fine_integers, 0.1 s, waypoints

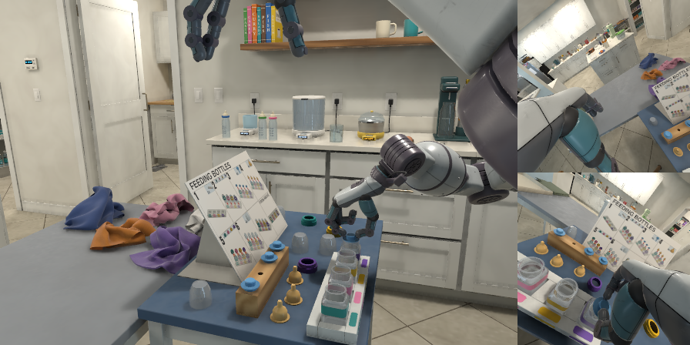R 590 -223 101, 0 1 -100, 100 -5 0, 11, tips 24 34 134, 26 76 136, 9 55 84. L 715 213 567, 0 0 -100, -100 0 0, 119, tips 22 14 152, 30 -130 154, 6 -130 154. Base. Camera 529 785 535, 29 -93 -25, -96 -29 -2
58953,-22342,10101,-22701,-21675,-145,1117,2434,3410,13371,2643,7629,13570,876,5506,8447,71549,21305,56748,22220,-22200,-6,11900,2156,1355,15194,2992,-12968,15357,582,-13019,15446,0,0,0

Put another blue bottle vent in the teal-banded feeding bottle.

58991,-22249,10401,-22760,-21711,29,2066,2434,2710,13371,2543,8629,13570,875,5406,9047,71545,21248,56704,22220,-22201,-6,11900,2156,1355,15194,2992,-12968,15357,582,-13018,15446,-45,43,3
